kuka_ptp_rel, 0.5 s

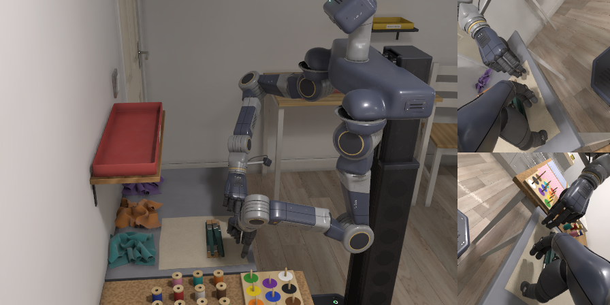R joints 49 72 -123 106 71 -28 -31, 363 -60 36, 18 0 -98, 0 100 0, 51, tips 15 16 124, 23 82 126, 6 82 125, -10 40 65, -21 39 59. L joints -37 -1 42 107 39 -98 -90, 361 121 38, 18 0 -98, 0 100 0, 52, tips 15 -14 124, 23 -82 125, 6 -81 125, -10 -40 65, -21 -39 59. Torso joints 580. Base. Camera 508 1289 942, -8 -89 -44, -100 9 0

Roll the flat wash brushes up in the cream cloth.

R: PTP_REL {A1 -2.38, A2 0.63, A3 0.83, A4 -4.61, A5 15.82, A6 -2.31, A7 -9.84}
R: GRIP(56.7)
R: SET_thumb({thumb_x 0.0, thumb_y -12.2, thumb_z 1.0})
R: SET_index({index_x 0.3, index_y 4.9, index_z -0.1})
R: SET_middle({middle_x 0.0, middle_y 3.9, middle_z 1.0})
R: SET_ring({ring_x 0.0, ring_y -1.0, ring_z 2.9})
R: SET_little({little_x 0.0, little_y 0.0, little_z 3.0})
L: PTP_REL {A1 1.72, A2 4.98, A3 1.04, A4 -4.82, A5 -2.77, A6 -6.58, A7 0.59}
L: GRIP(55.5)
